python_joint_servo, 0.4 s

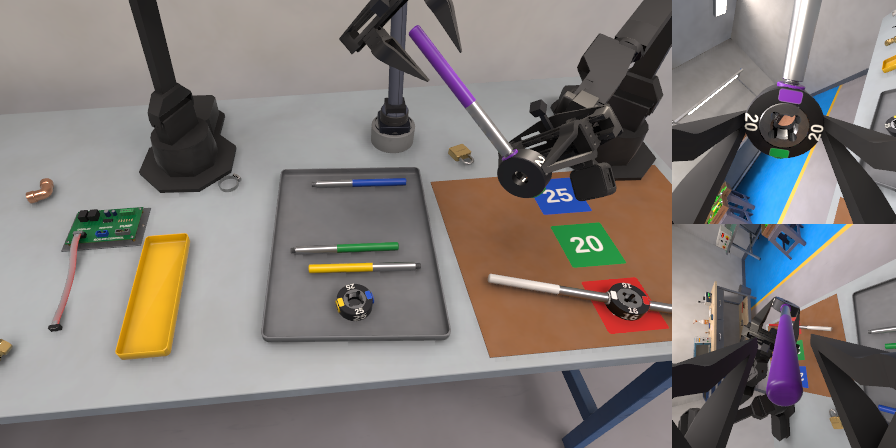R joints 62 6 69 -11 52 -102, 336 -5 380, 50 64 -59, 0 -68 -73, 48. L joints 46 0 121 9 -32 126, 432 105 274, 75 -66 1, -45 -51 -73, 59. Camera 839 -132 647, -67 -1 -75, 2 100 -2
right.servo_j([1.091, 0.099, 1.202, -0.188, 0.915, -1.779])
right.gripper.move(0.048)
left.servo_j([0.808, 0.005, 2.109, 0.153, -0.555, 2.192])
left.gripper.move(0.059)

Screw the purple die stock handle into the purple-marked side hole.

right.servo_j([1.091, 0.099, 1.202, -0.205, 0.934, -2.521])
left.gripper.move(0.049)
